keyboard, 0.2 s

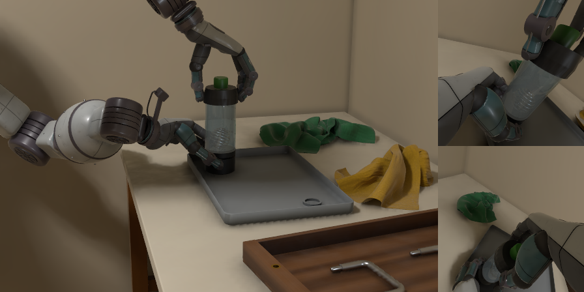R 2 312 1462, -1 100 1, 98 1 21, 69, tips 20 13 153, 30 102 154, 6 103 154. L -6 462 1462, 81 58 -7, -8 0 -100, 62, tips 21 -15 153, 30 -98 154, 5 -98 154. Camera 498, 0 29 96, 100 0 0

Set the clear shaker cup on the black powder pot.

R> f1 w1 e16 x15 L> x15
